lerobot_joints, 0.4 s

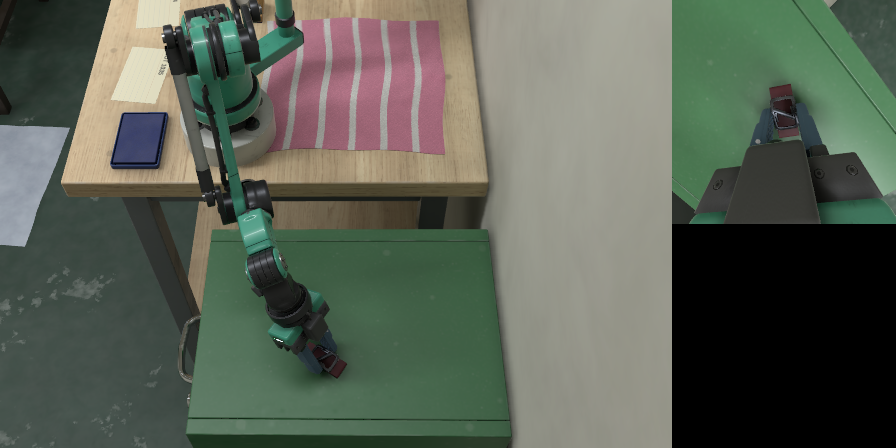R joints 29 55 157 16 74 -45, 365 -151 18, 37 10 -92, 23 -97 -1, 27. Camera 705 -420 959, -42 38 -83, 70 72 -2
{"j1.pos": 29.4, "j2.pos": 55.4, "j3.pos": 156.9, "j4.pos": 15.9, "j5.pos": 74.1, "j6.pos": -44.7, "grip.pos": 35}

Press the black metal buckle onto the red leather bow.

{"j1.pos": 29.5, "j2.pos": 55.8, "j3.pos": 157.0, "j4.pos": 16.1, "j5.pos": 74.3, "j6.pos": -45.3, "grip.pos": 52}
